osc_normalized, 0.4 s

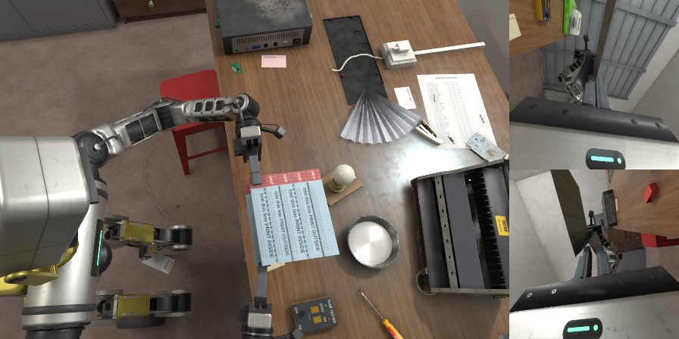R 460 -55 213, 13 99 -1, 1 -1 -100, 10. L 457 146 241, 9 -100 1, 1 1 100, 0. Camera 433 -118 1001, 3 36 -93, 100 -5 1

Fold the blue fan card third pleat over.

[0.129, -0.163, 0.036, 0.008, 0.003, 0.084, 0.73, 0.000, 0.000, 0.000, 0.000, 0.000, 0.000, 1.00]
